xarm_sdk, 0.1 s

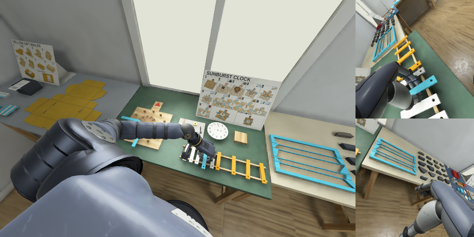R 351 -481 242, 0 0 -100, 100 0 0, 96, tips 15 -12 123, 21 106 124, 4 106 125, -13 107 122, -28 104 102. L 411 106 23, 2 -5 -100, -38 92 -5, 14, tips 15 -32 124, 24 -61 126, 6 -61 125, -10 -40 62, -21 -39 56. Base. Head 39 52. Camera 109 47 704, 48 39 -78, 63 -78 0
right.set_servo_cartesian([351.1, -480.9, 241.8, 180.0, 0.0, 90.0])
right.set_gripper_position(850)
right.move_thumb(15.0, -12.1, 123.0)
right.move_index(21.1, 105.7, 124.2)
right.move_middle(4.0, 106.4, 125.3)
right.move_ring(-12.5, 106.8, 121.6)
right.move_little(-28.2, 104.4, 102.2)
left.set_servo_cartesian([411.0, 106.3, 23.5, -177.0, 0.2, -157.4])
left.set_gripper_position(123)
left.move_thumb(15.4, -32.3, 124.0)
left.move_index(23.7, -61.1, 125.7)
left.move_middle(6.3, -61.2, 125.4)
left.move_ring(-9.5, -40.0, 61.9)
left.move_little(-20.9, -39.4, 55.9)
base.move(0.0, 0.0, 0.0)
head.move(39.1, 51.5)

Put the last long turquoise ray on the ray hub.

right.set_servo_cartesian([351.2, -480.8, 241.8, 180.0, 0.0, 90.0])
right.move_thumb(14.9, -12.0, 123.1)
right.move_index(21.1, 105.6, 124.2)
right.move_middle(3.9, 106.3, 125.3)
right.move_ring(-12.6, 106.7, 121.6)
right.move_little(-28.2, 104.3, 102.2)
left.set_servo_cartesian([411.0, 106.1, 23.6, -177.0, 0.2, -157.4])
left.set_gripper_position(3)
left.move_thumb(16.0, -41.7, 121.1)
left.move_index(23.2, -56.5, 124.2)
left.move_middle(6.1, -56.2, 123.5)
left.move_ring(-9.5, -40.0, 58.9)
left.move_little(-20.9, -39.4, 54.8)
